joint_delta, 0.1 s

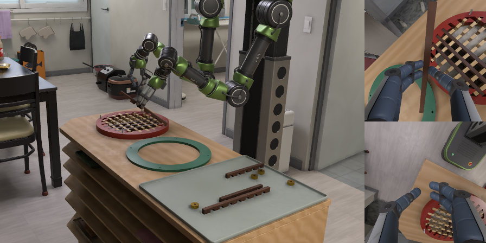R joints 25 -6 136 -22 -95 -153, 380 -402 973, 0 0 -100, -50 87 0, 17, tips 0 -17 145, 12 16 146, -12 16 146. L joints -20 18 107 36 -109 66, 580 -22 994, 52 -19 -83, -68 -67 -28, 7, tips 0 13 145, 12 -11 147, -12 -10 147. Torso joints 640. Base. Camera 1501 1530 1527, -56 -76 -32, -81 58 3

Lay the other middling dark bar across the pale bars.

R501500500501500500501t500500500i500500500m500500500 L432610309532534755493t500488495i500510496m500510495 B500500500
